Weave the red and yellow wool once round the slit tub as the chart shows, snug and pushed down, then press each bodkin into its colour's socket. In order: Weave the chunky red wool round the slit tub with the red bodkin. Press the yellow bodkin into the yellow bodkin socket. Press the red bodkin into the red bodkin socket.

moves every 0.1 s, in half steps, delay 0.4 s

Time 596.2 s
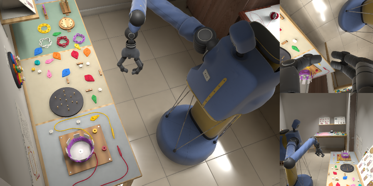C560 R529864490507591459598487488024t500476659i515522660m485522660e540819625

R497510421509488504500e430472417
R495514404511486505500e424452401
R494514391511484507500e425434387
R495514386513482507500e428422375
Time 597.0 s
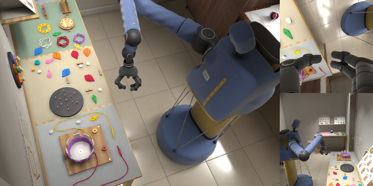C560 R527870459508595471600492503024t500476659i515522660m485522660e514804589

R495516394509484506500e482432366
R495518396509484506500e484460366
R495520396509486506500e487484363
R497528394509486506500e495482361
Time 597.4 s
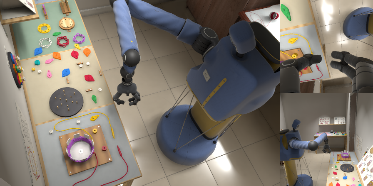C560 R525874436507598481599495514024t500476659i515522660m485522660e506784558

R497532394509486506500e506470361
R497536396507486506500e515466364
R498542401507488506500e522472369
R497550403507488506500e521496373
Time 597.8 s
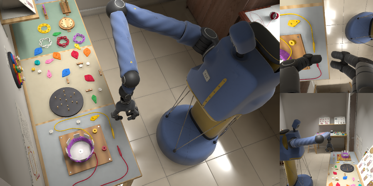C560 R524880413505599490597497525024t500476659i515522660m485522660e504776527

R497554404505490505500
R499552413503492505500
R501544430503492503500
R501528453501494502500
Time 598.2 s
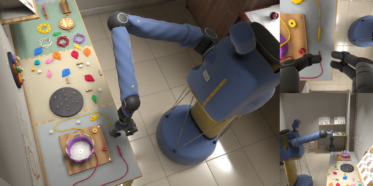C560 R522889392502600497594499535024t500476659i515522660m485522660e508770497

R505512479
hold
hold
R502498499
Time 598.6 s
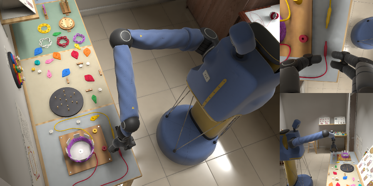C560 R521899376501600501592499540024t500476659i515522660m485522660e512775478

hold
hold
R504496499
hold
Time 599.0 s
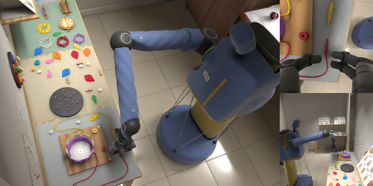C560 R521899376500600500592500540024t500476659i515522660m485522660e512776478

R504496499
hold
hold
R500518502
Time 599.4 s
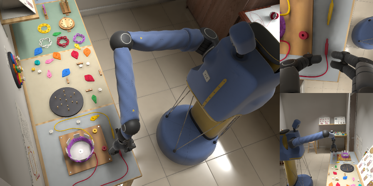C560 R522899376500600500592500540024t500476659i515522660m485522660e512776478

R499538506
R498550508
R498548508e495526497
R499536506e498520493
R501522502e497518495
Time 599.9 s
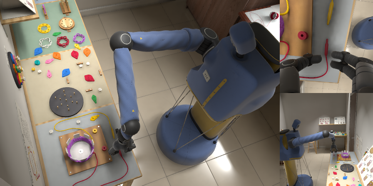C560 R521903376500600500592500540024t500476659i515522660m485522660e511779478

R502520500e497520495
R502520499e497520495
Re496518499
R502500500
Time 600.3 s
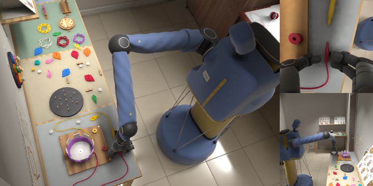C560 R520912378500600500592500540024t500476659i515522660m485522660e510783477

R502498500
hold
Rt500504500i500496500m500496500
Rt500505500
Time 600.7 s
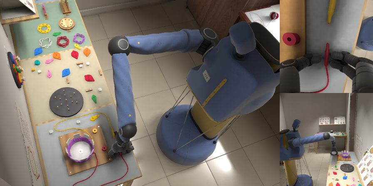C560 R520915378500600500592500540023t500476658i515522660m485522660e510785477

Ri500495500m500495500
Rt500503500i500495500m500495500
Rt500503500i500495500m500495500
Rt500503500i500495500m500495500
Rt500503500i500495500m500495500
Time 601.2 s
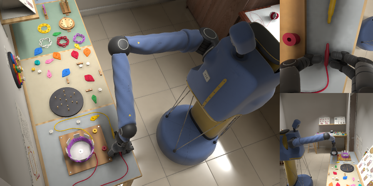C560 R520915378500600500592500540016t500480658i515519660m485519660e510785477

Rt500499500i500501500m500501500
Rt500502498i500499499m500499499
Rt500505497i500497498m500497498
Rt500507496i500495497m500495497
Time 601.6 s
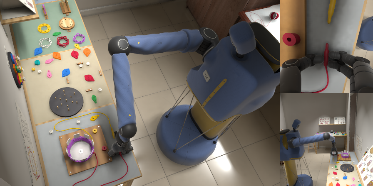C560 R520915378500600500592500540009t500483659i515514660m485514660e510785477

R502488499t500505497
R502478499t500506497i500494498m500494498
R502468500t500505498
R502456500
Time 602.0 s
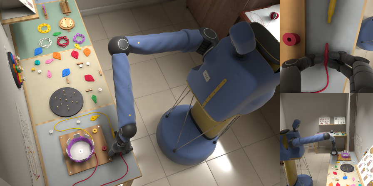C560 R520915378500600500592500540007t500484658i515514659m485513659e510785477

R500432500499500504500t500506497i500495498m500495498
R496410499496500509500i500495498m500495498e510442519
R490398498490498514500t500507497e512430528
R486396497489496518500
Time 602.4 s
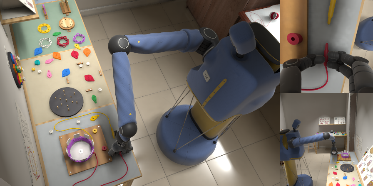C560 R520910378500600500592500540004t500485658i515512659m485512659e510781478

R484394496488494522500
R484394496486494521500
R484394496486496521500e518436537
R484394496486496521500e520438534
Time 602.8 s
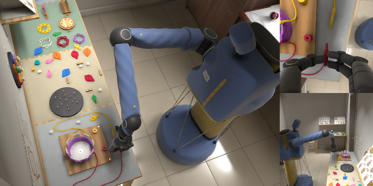C560 R518891377492600494591509541004t500485658i515512660m485512660e513767485

R485392494486496521500e520442536
R484396496488496522500e520448536
R484396498488494522500e522450536
R484396498486496521500e521454540
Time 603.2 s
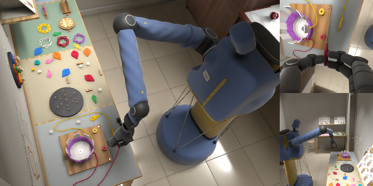C560 R514868376477596484586528542004t500485658i515512660m485512660e517752493

R482394498486496521500e519456542
R482394500486496521500e519458540
R479396501489496520500e519462542
R479398503489496520500e518468544
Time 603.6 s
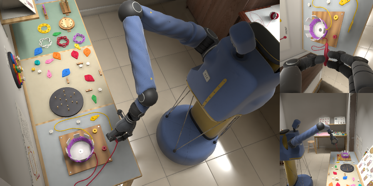C560 R510845376463589474579545542004t500485658i515512660m485512660e522740502

R476398504487496519500e517470548
R476398506487496519500e515474549
R473398508489496520500e513478548
R473400508489496520500e513482548
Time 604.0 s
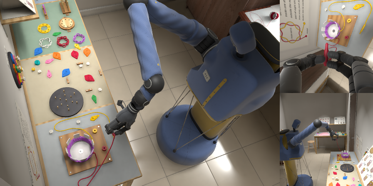C560 R504822376451580464570560539004t500485658i515512660m485512660e526731511

R470398511489496520500e512484550
R470400513489496518500e510488550
R468402515487496517500e508492551
R466404514487496517500e506496551
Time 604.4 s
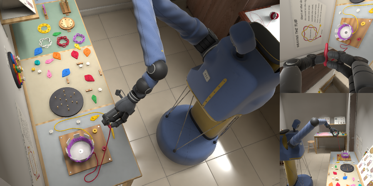C560 R498800377442568456559573535004t500485658i515512660m485512660e530725521

R465402516489496518500e506498549
R465402518490496516500e504500548
R464404520490498516500e503504548
R462404521490498516500e503506546
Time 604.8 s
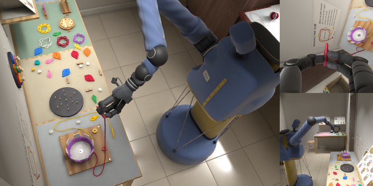C560 R490779380435556449548583530004t500485658i515512660m485512660e533721532

R460406521490496516500e501508548
R460404521490496516500e499510545
R461404523490496516500e500510543
R461406523490496516500e501512539
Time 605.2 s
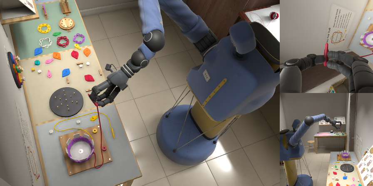C560 R481758384431545443537589525004t500485658i515512660m485512660e535721542

R461406523490498516500e499512537
R461408523490498514500e496514532
R462406521490496514500e497512530
R460410521490496516500e497512528
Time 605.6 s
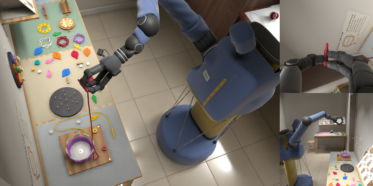C560 R472737389428533439527594519004t500485658i515512660m485512660e536721550

R469424519490498514500
R478442513493498511500
R490468506
hold
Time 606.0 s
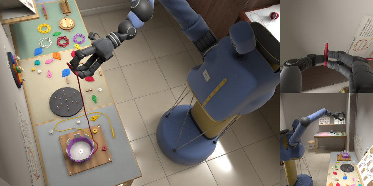C560 R462717394427521435516598513004t500485658i515512660m485512660e537722556

hold
hold
R504496499
hold
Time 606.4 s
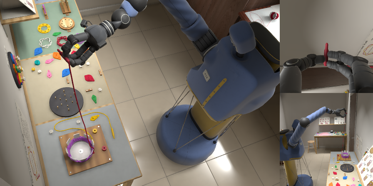C560 R457707397427515434511599510004t500485658i515512660m485512660e536723557

R506496500
R508496500
hold
hold
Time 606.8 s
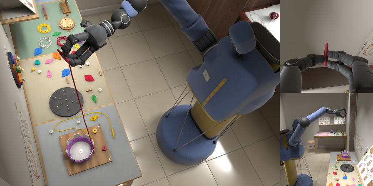C560 R457707397426514434510599510004t500485658i515512660m485512660e536723558

hold
hold
hold
R505496497
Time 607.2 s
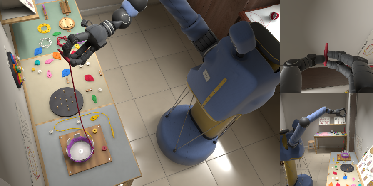C560 R458707397426514434510599510004t500485658i515512660m485512660e537723558

hold
R500498498t500509495i500492496m500492496
R484504498t500514491i500488493m500488493
R462514495t500518488i500485491m500485491
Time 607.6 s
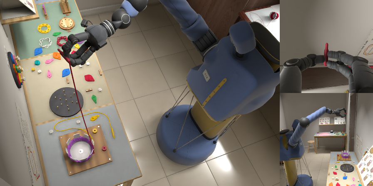C560 R458707397426514434510599510004t500485658i515512660m485512660e537723558

R437530487e472528487
R423544477i500484491m500484491e468532480
R429552470e465536475
R448556469e466536477
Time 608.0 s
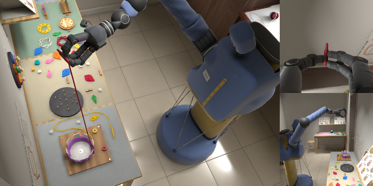C560 R455707397426514434510599510004t500485658i515512660m485512660e535725557

R482544491e477530501
R512526519e491522529
R543508550e505516557
R566496566e515510572
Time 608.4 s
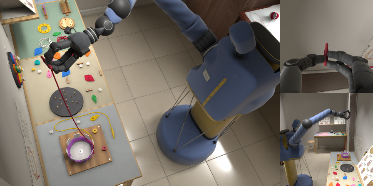C560 R439718391427515434511599510004t500485659i515512660m485512660e529730551

R581486565e523504572
R584482552e524498560
R587480532e524490543
R591478514e526482527
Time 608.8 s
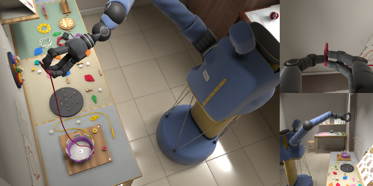C560 R442724398426514434510599509004t500485659i515512660m485512660e530733562

R600476496e527472507
R605476483e527464492
R603482476e524464485
R592492479e522470487
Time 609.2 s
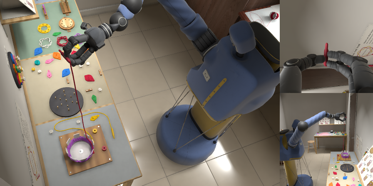C560 R460720408426513434510599509004t500485659i515512660m485512660e536730572

R569510496e514486503
R545524517e504506524
R517538541e497528547
R496546557e491546562
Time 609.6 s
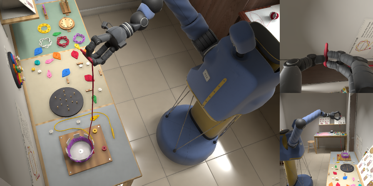C560 R481717406426513434510599509004t500485659i515512660m485512660e542722569

R474544555e485554562
R455534540e482554549
R434520519e476550529
R416512500e471544509
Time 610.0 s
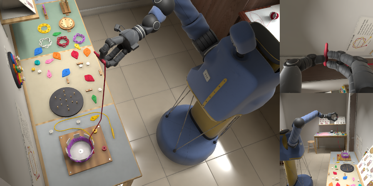C560 R488724412426514434510599509004t500485659i515512660m485512660e542726577

R406506481e467532490
R403504468e466526473
R404504454e465520458
R409504444e464514448
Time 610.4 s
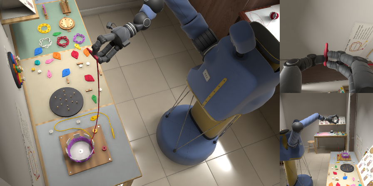C560 R476730419426514434510599510004t500485659i515512660m485512660e538735583

R425500436e465508440
R440498434e471504435
R469496435e480500439
R499490438e487494445
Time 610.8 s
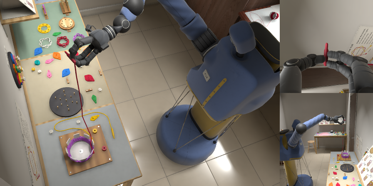C560 R454732411427515434511599510004t500485659i515512660m485512660e531737573

R536488437e494484449
R560492434e500478449
R560504434e498484450
R540522438e491496452
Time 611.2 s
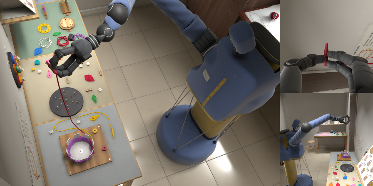C560 R442733397427515434511599510004t500485659i515512660m485512660e527736559

R511540441e483508451
R490548442e478520449
R467546449e474528454
R452538461e476530465
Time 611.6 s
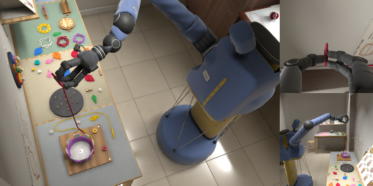C560 R453733383427514434510599510004t500485659i515512660m485512660e527731548

R442526486e477530484
R439516514e480532507
R441504545e486530534
R448496568e491528553
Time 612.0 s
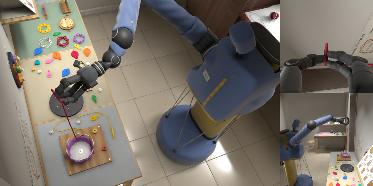C560 R447744372426515434511599510004t500485659i515512660m485512660e523735538

R470490579e497522569
R489488586e503520579
R509490595e510520591
R521498598e515522597
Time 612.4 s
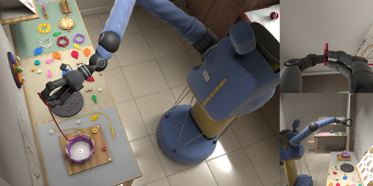C560 R434747377426514434510599510004t500485659i515512660m485512660e521740544

R517506582e511526581
R502518558e503530556
R476534529e493532529
R457544506e484532506
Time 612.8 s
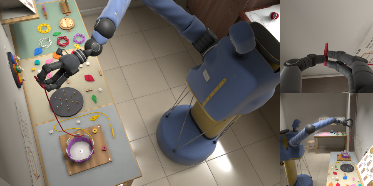C560 R432746397426514434510599509004t500485659i515512660m485512660e523744563

R451544484e478530482
R453538466e474526465
R466528444e475514444
R486516424500500500500e478502431
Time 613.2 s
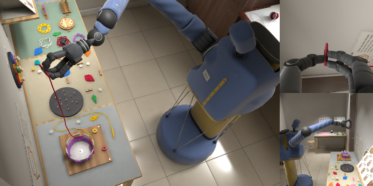C560 R429752408426514434510599510004t500485659i515512660m485512660e522749570

R509508407500498498500e481494419
R526504397502498499500e484488414
R542506397502498499500e489488413
R553506402e493488420
